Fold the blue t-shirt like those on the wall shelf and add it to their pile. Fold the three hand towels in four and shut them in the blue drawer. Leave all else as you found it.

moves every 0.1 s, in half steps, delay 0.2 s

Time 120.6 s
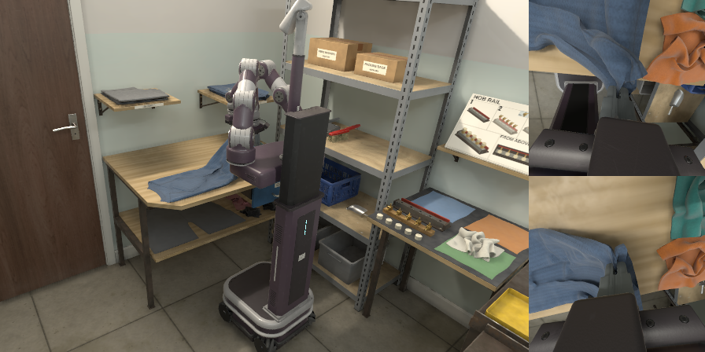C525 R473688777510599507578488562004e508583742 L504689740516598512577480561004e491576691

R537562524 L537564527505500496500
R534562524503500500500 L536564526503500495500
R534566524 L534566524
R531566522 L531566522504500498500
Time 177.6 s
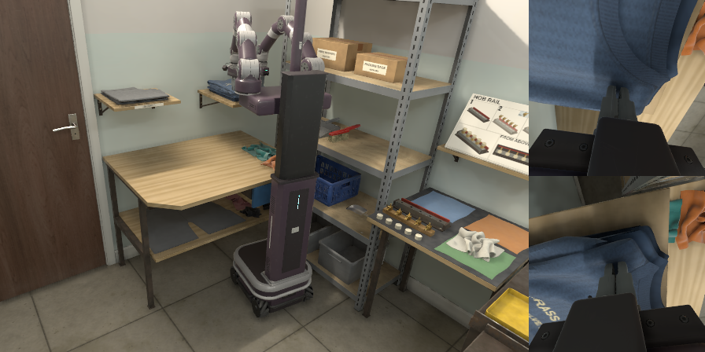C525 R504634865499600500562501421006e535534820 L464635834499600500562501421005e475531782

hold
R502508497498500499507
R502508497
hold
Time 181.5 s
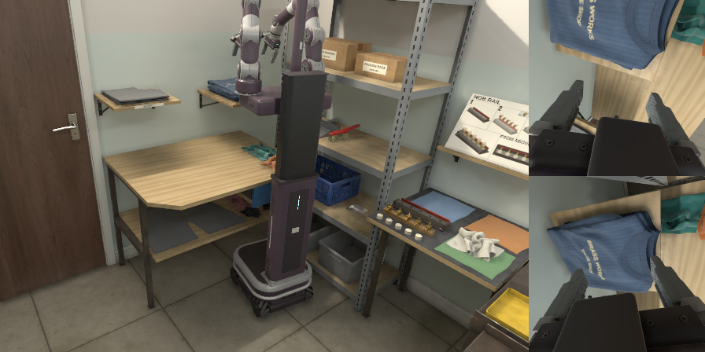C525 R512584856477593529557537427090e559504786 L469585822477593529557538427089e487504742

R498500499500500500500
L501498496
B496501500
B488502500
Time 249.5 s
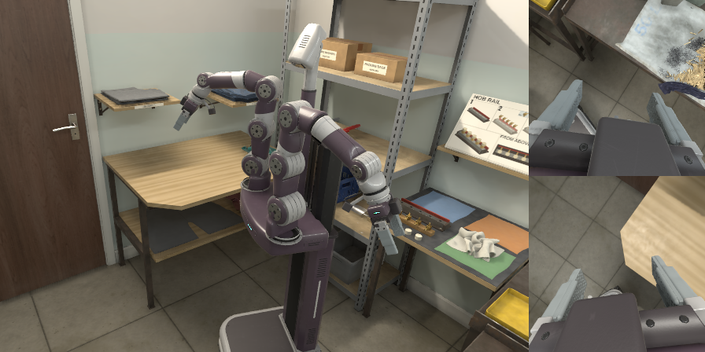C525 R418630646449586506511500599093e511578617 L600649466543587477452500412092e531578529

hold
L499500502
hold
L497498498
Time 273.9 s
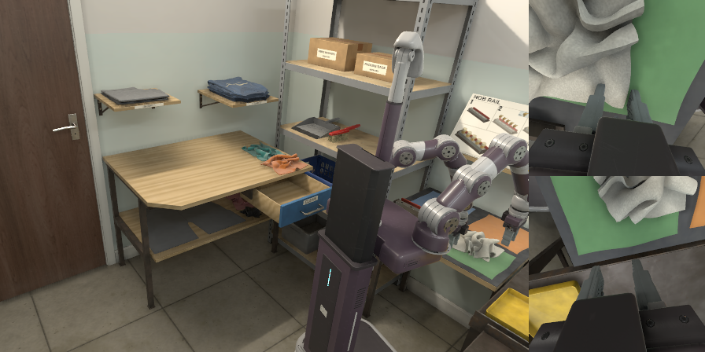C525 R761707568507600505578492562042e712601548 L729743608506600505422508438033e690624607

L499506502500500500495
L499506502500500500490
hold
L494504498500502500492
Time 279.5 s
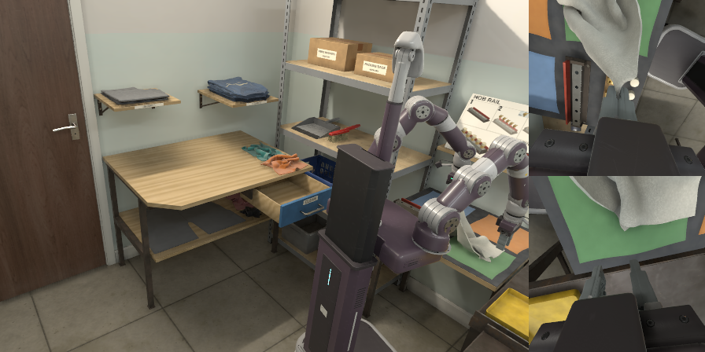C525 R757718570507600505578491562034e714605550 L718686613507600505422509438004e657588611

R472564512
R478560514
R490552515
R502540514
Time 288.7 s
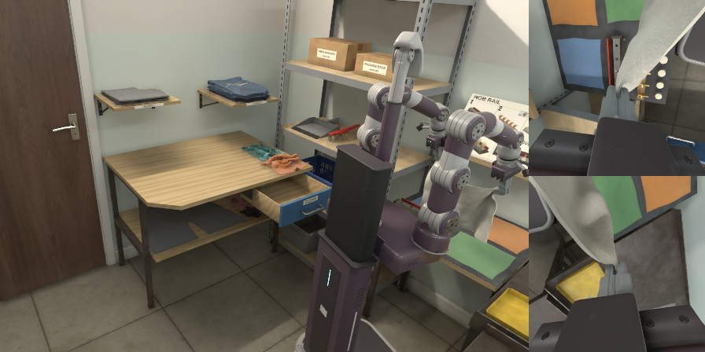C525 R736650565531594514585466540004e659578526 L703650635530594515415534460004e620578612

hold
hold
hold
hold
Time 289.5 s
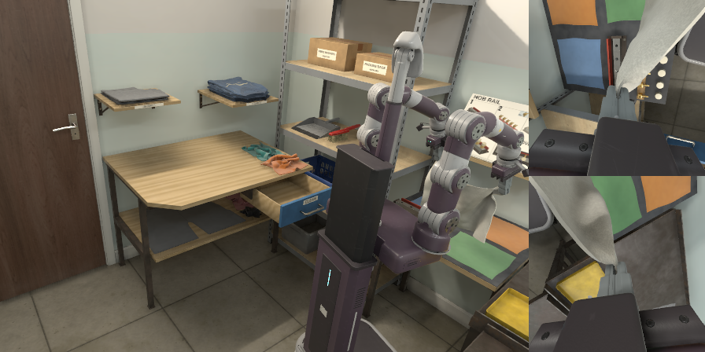C525 R736650565531594514585466540004e659578526 L703650635530594515415534460004e620578612

hold
hold
hold
hold
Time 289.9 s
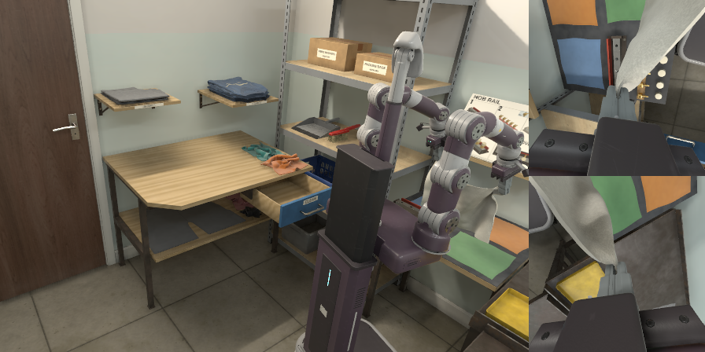C525 R736650565531594514585466540004e659578526 L703650635530594515415534460004e620578612

hold
hold
hold
hold
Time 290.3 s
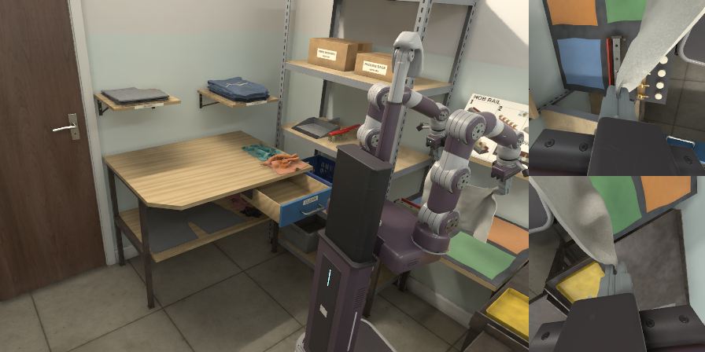C525 R736650565531594514585466540004e659578526 L703650635530594515415534460004e620578612

hold
hold
hold
hold
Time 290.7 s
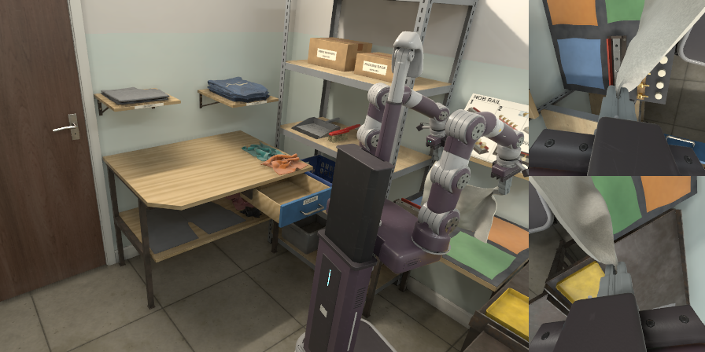C525 R736650565531594514585466540004e659578526 L703650635530594515415534460004e620578612

hold
hold
hold
hold
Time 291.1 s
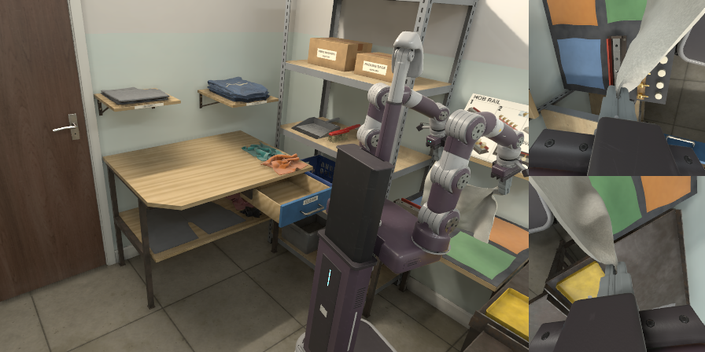C525 R736650565531594514585466540004e659578526 L703650635530594515415534460004e620578612

hold
hold
hold
hold
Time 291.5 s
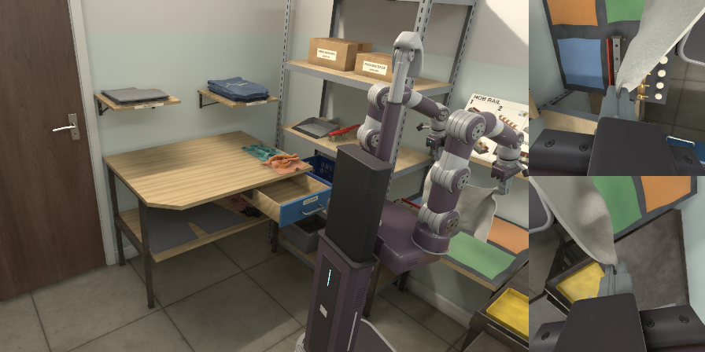C525 R736650565531594514585466540004e659578526 L703650635530594515415534460004e620578612

hold
hold
hold
hold
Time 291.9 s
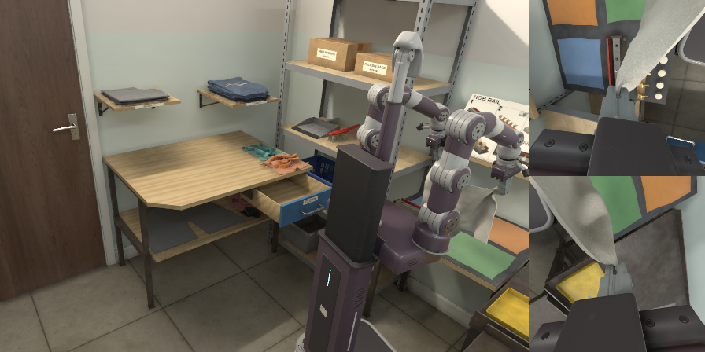C525 R736650565531594514585466540004e659578526 L703650635530594515415534460004e620578612

hold
hold
hold
hold
hold
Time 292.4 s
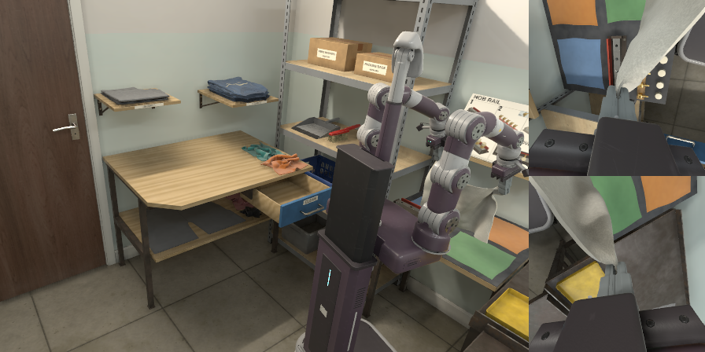C525 R736650565531594514585466540004e659578526 L703650635530594515415534460004e620578612

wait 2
B499500501
B493503509
R498498499 B482508523
B470512538
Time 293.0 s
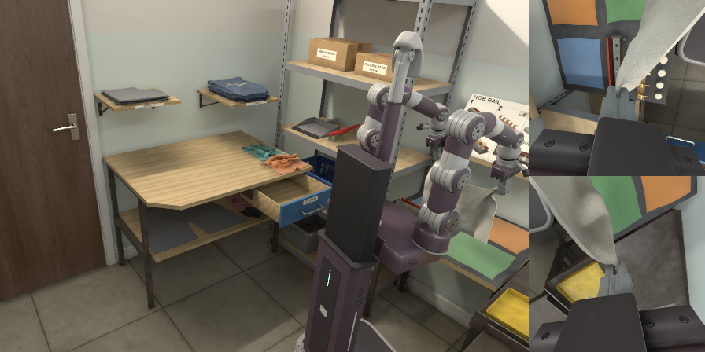C525 R736650565531594514585466541004e658578527 L702650636530594515415533459004e618578612

L486494502501502496500 B460516551
B451519562
L496498499 B445521569
L500500497500498500500 B441522574
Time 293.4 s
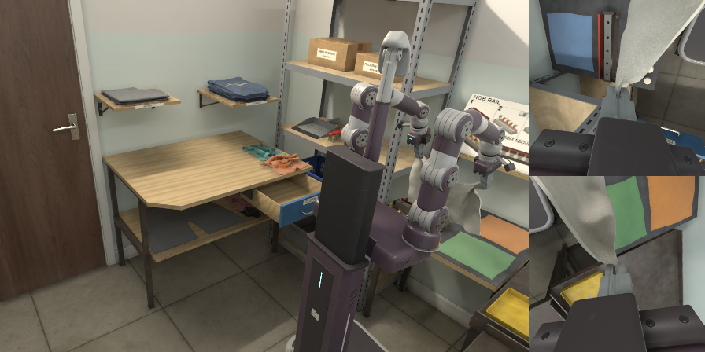C525 R716650579529594519578466552004e645578530 L673650645529594519422534448004e593578609

B441522575
B444521571
L501498498 B449519564
B457517554
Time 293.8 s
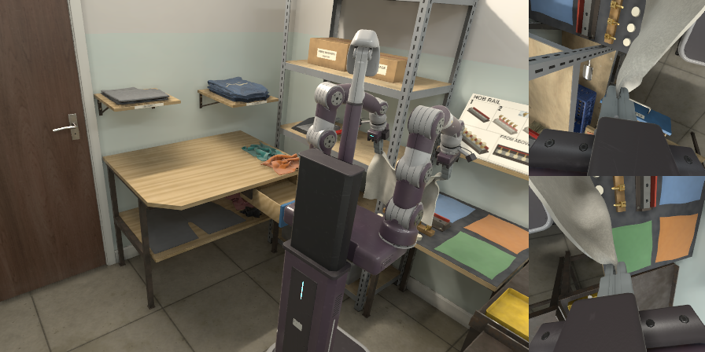C525 R685650595524594524566466567003e627578532 L629650649524594525435534433004e559578598

B467513542
B479509527
B491504512
B500502506
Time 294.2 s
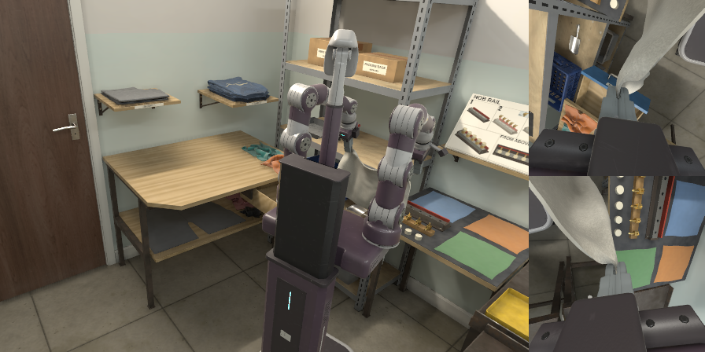C525 R664649600521594527556465575003e615578531 L602649647521594528444535425004e540578588

B505502510
R502500501500498500500 B509504518
B512505526
B516508534
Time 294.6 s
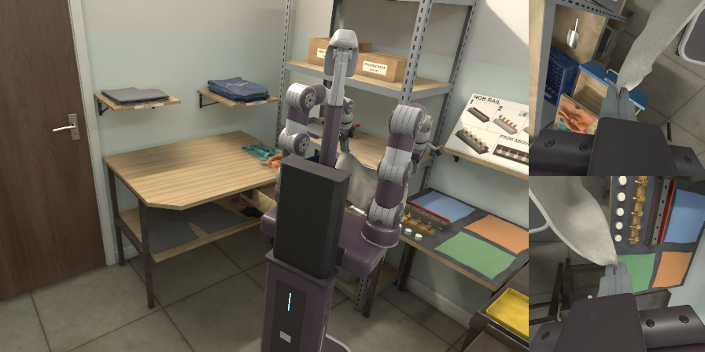C525 R664650605520594528554466577003e615578534 L600650650519594528446534423004e539578589

B519510542
B522511548
B525513555
B528515561
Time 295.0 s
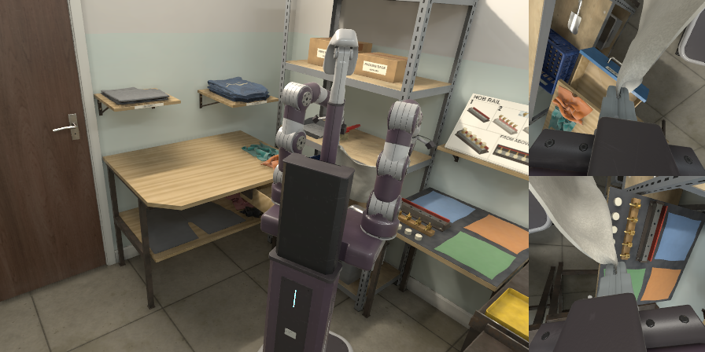C525 R657650624516594530544466583003e618578548 L588650662516594530456534417004e535578593

B530516566
B532517571
B533518575
B535519579
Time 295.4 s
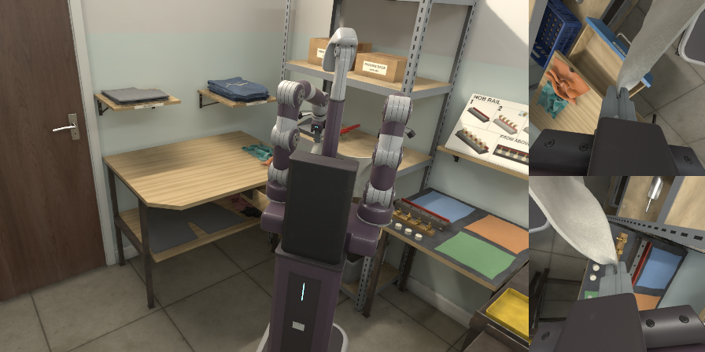C525 R643650654510594533528466590003e618578571 L568650678510594533472534410004e529578600

B537520582
R497498500 B538521584
B538522585
B538522586
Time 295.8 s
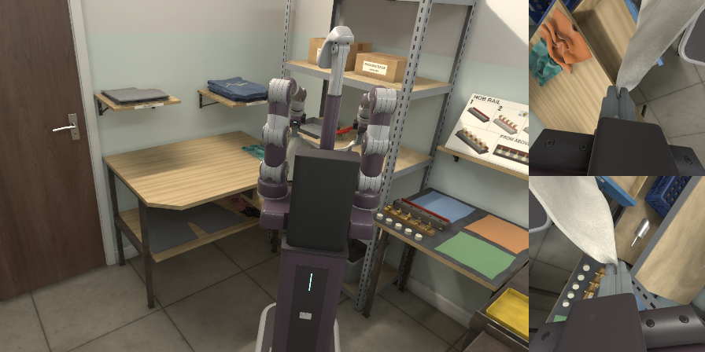C525 R617650686502594534506466594003e613578600 L539650691502594534494534406004e519578607

B538522586
B538521586
B537521584
B537520582
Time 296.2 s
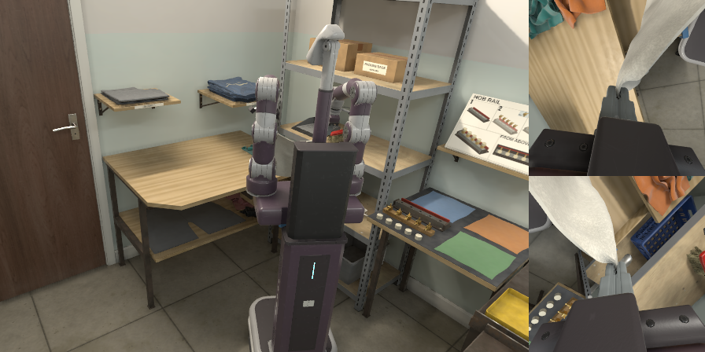C525 R582650712494594534482466592003e600578628 L505650698493594534518534408004e507578611

B535519578
B534518575
B532518571
B530516566
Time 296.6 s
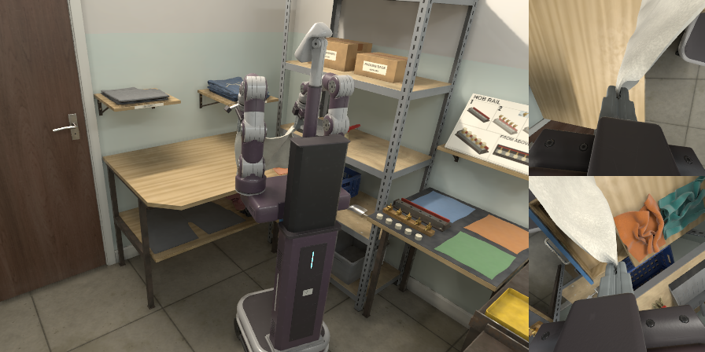C525 R545650728486594531461466586003e582578650 L473650696486594531539534414004e495578612

B527515561
B524513554
B521511547
B518509540
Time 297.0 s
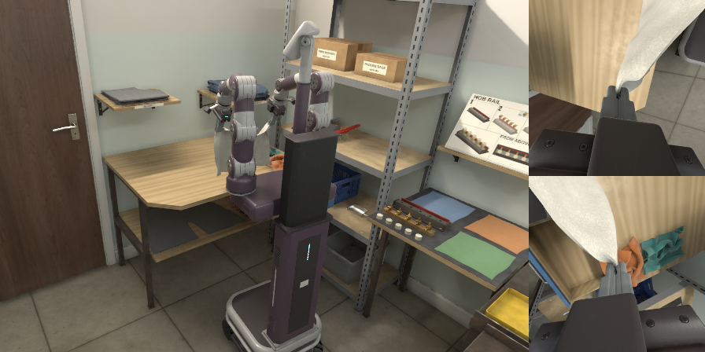C525 R514650734481594528446466577003e565578663 L449650689480594528553534423004e486578610

B515508533
B512506526
B509504519
B505502511
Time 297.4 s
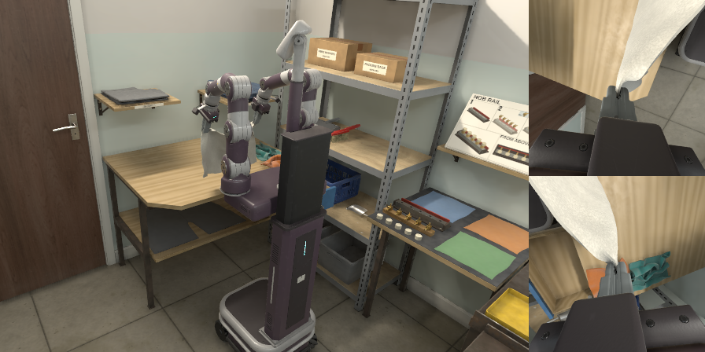C525 R496650734478594526439466571003e554578670 L437650684478594526561534429004e482578609

hold
hold
hold
hold
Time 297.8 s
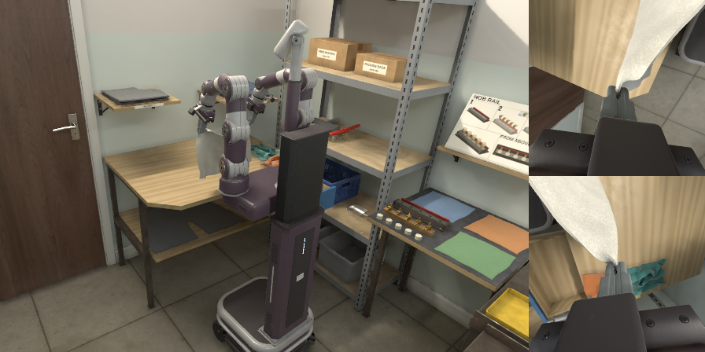C525 R493650734477594526437466570003e552578671 L435650683477594526562534430004e481578609

hold
hold
hold
hold
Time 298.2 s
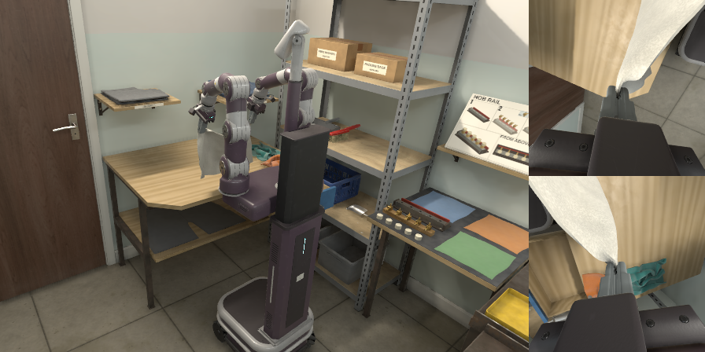C525 R493650734477594526437466570003e552578671 L435650683477594526562534430004e481578609

hold
hold
hold
hold
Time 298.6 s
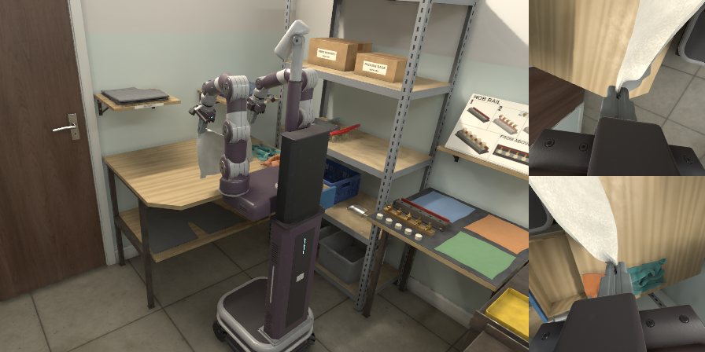C525 R493650734477594526437466570003e552578671 L435650683477594526562534430004e481578609

hold
hold
hold
hold
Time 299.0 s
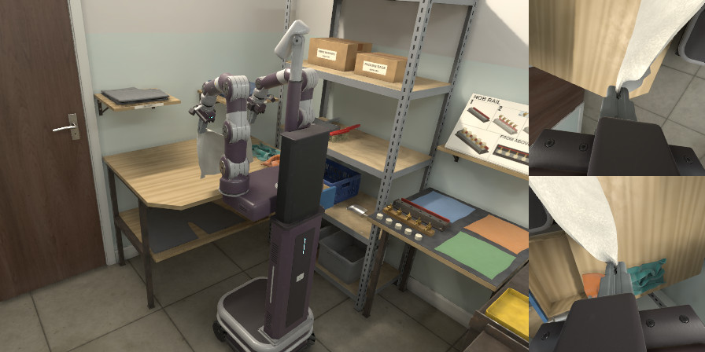C525 R493650734477594526437466570003e552578671 L435650683477594526562534430004e481578609

hold
hold
hold
hold
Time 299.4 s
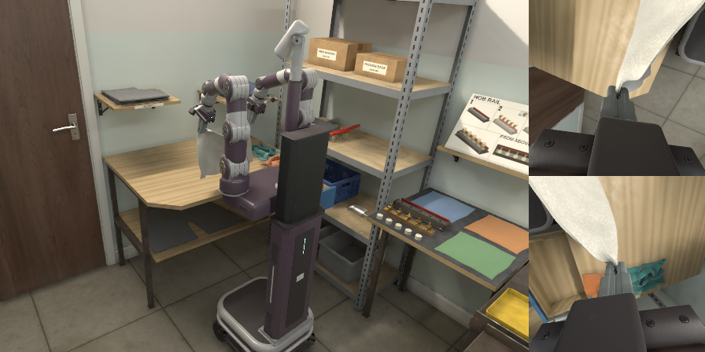C525 R493650734477594526437466570003e552578671 L435650683477594526562534430004e481578609

hold
hold
hold
hold
hold
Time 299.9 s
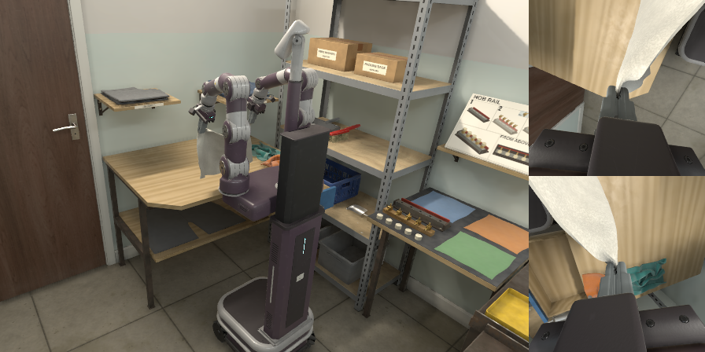C525 R493650734477594526437466570003e552578671 L435650683477594526562534430004e481578609

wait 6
R507504487498500499500 L504506488498500499500
R512512477497502498500 L506514477497500498500
R518520464495502497500 L510522465495502497500
R523524455495502497500 L513526458496502495500
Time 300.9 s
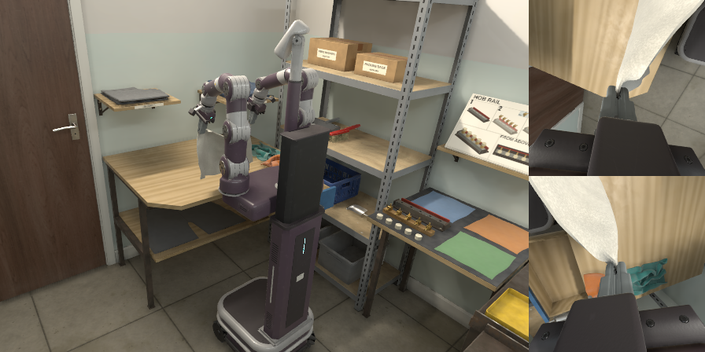C525 R494651732478594525438467571003e553578670 L435651681478594525562533429004e481578608

R525526451493502495500 L515528454495502494500
R525526451492502494500 L515528454493502495500
R524528453492502494500 L514530456492502494500
R524528453493502495500 L511530457492502494500
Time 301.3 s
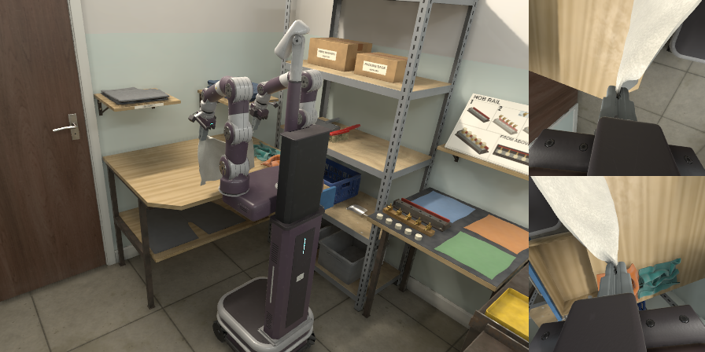C525 R500658721482596521438472574003e557578666 L439658670482596522562528427004e484578604

R523528455493504495500 L511530457493502495500
R523530457492504494500 L512532459493502495500
R517536466492502494500 L509538467493502495500
R512542477493500495500 L506544477492502494500
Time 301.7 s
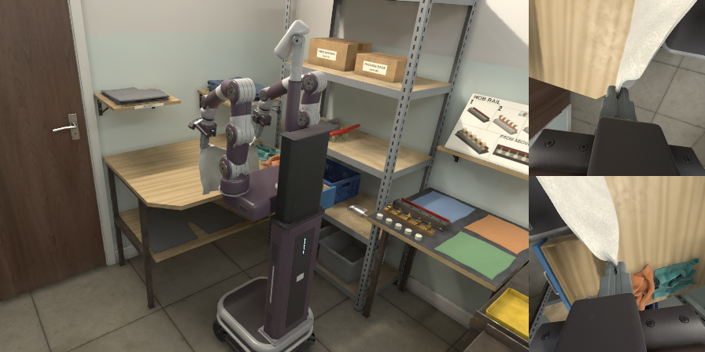C525 R504663713485597518439477576003e561579664 L441664663485597518561524425004e486579601

R507550487493500495500 L501550488492502494500
R502552497493500495500 L498552496493500495500
R500554503493500495500 L497554500495500497500
R497552508495500497500 L497552505495500497500
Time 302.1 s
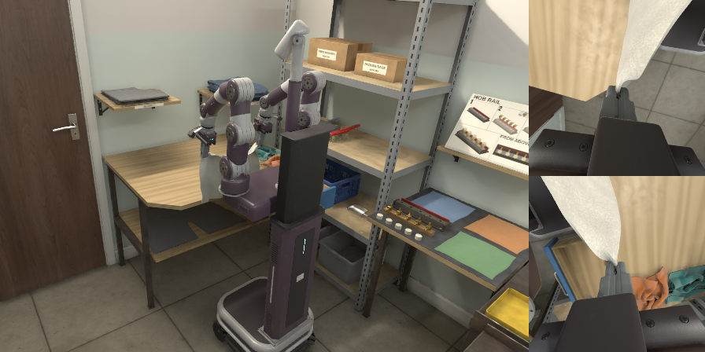C525 R506673710489598514439483577003e557578667 L442674659489598514561517423004e483579606

R492546514495500497500 L491546513495500497500
R485538521495500497500 L482538522495500497500
R476532530495500497500 L476532530495500497500
R473528535496500495500 L473530535493500495500
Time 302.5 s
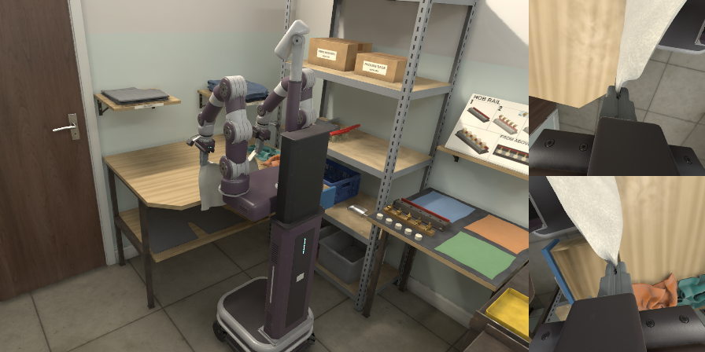C525 R504683713492599510438488578003e547578675 L439684662492599510562513422004e475579616

R470526538495500497500 L470526538495500497500
R470526538495500497500 L470524538496500495500
R472526536495500497500 L472524536496500495500
R472526536495500497500 L472526536495500497500
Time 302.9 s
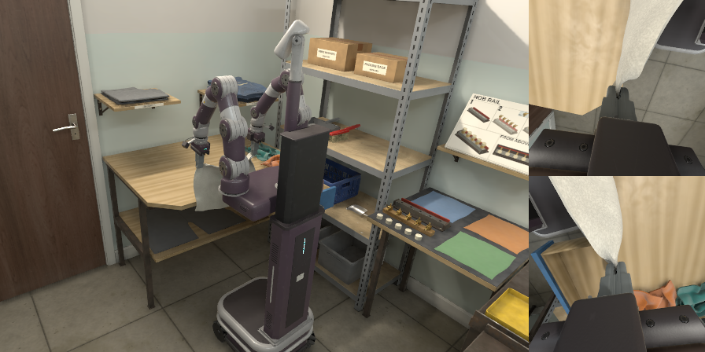C525 R498690721495600505438493578003e535581686 L433691670496600506562507422004e466583628

R472524536495500497500 L473524537495500497500
R470524538497500498500 L472524539495500497500
R470522538497500498500 L470522538497500498500
R470518538497500498500 L470518538497500498500
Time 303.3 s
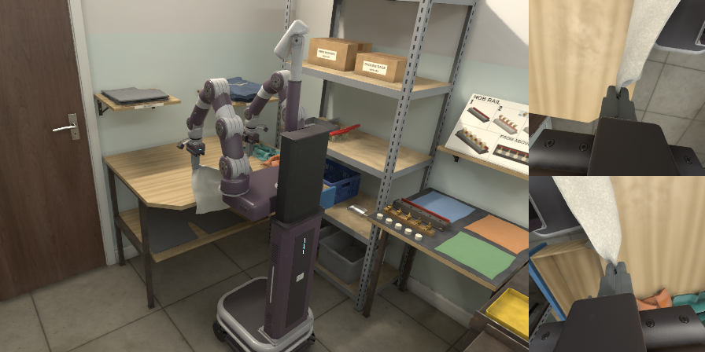C525 R491696729498600502438498578003e526586696 L427697678499600502562502422004e458589639

R469514540497500498500 L469514540497500498500
R468510541 L468510541
R468508541498500499500 L468508541498500499500
R467506543 L469506544
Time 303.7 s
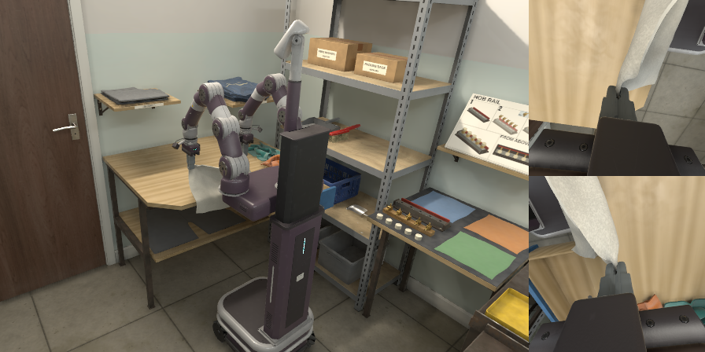C525 R485699737500600499438501578003e519592703 L420700686501600499562499422004e451595647

R467506543 L469504544
R467506543500500500500 L467506543500500500500
R465506542498500499500 L467506543498500499500
R467506540 L468506541
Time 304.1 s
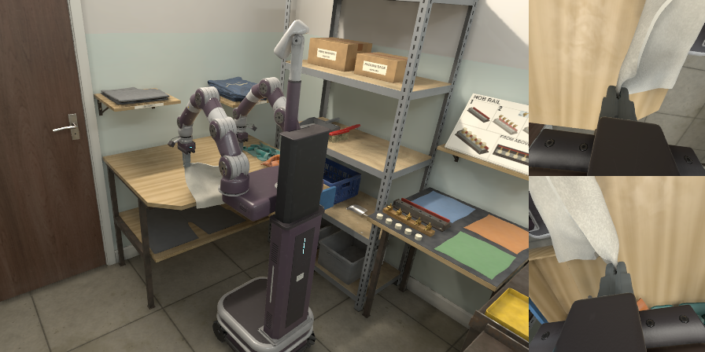C525 R477701747501600498438502578003e514599710 L413702696502600499562498422004e446602653

R474506533 L474504533
R484502523500500500500 L482502522500500500500
R493498510 L494500508
L499498502
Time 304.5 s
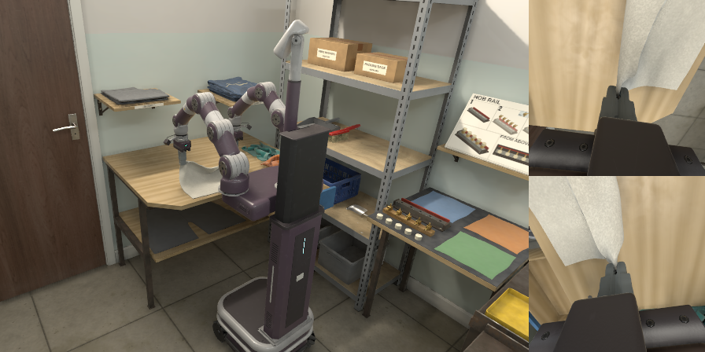C525 R471702754502600497438503578003e510605714 L407703703502600497562497422004e443608658

hold
hold
hold
hold
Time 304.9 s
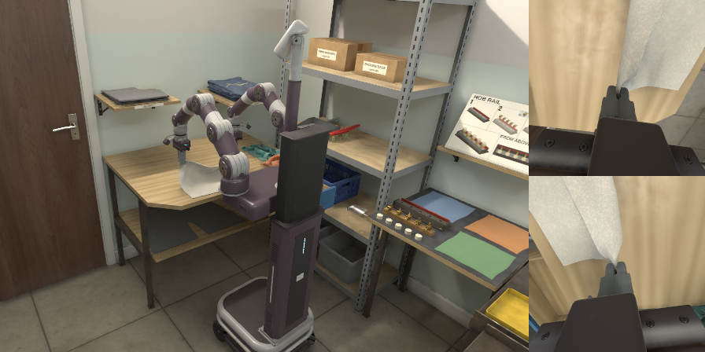C525 R471702754502600497438503578003e509605715 L406703703502600498562497422004e442609658

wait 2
R508500496 L505498489
R516504492 L508502481
R525506489502502501500 L513504472502500501500
R529506487503502502500 L517506466
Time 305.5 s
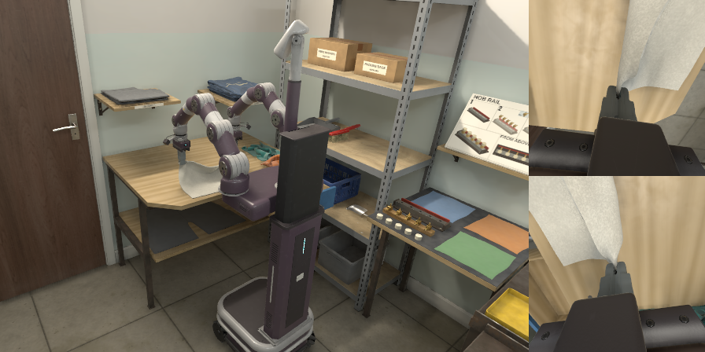C525 R472703754502600497438503578003e510604714 L407704702502600498562497422004e443607657

R532508483 L518506464502500501500
R530508482502500501500 L518510464
R528512481 L517514466
R526516477 L519516467500500500500
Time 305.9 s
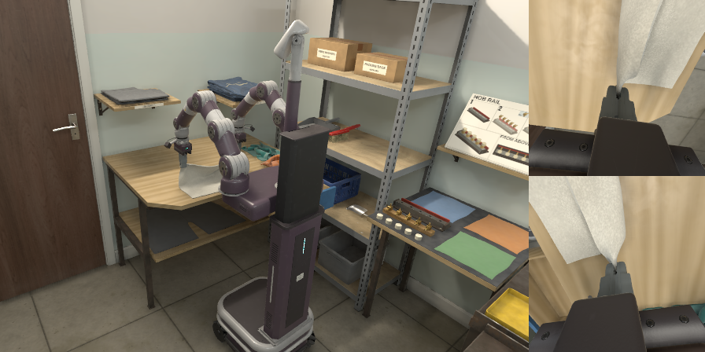C525 R478705751500600499438501579003e513601713 L410705696501600500562499422004e445603654

R526518474 L520518468
R525520471 L522520466
R524520473 L520520468
R524520473 L522520469
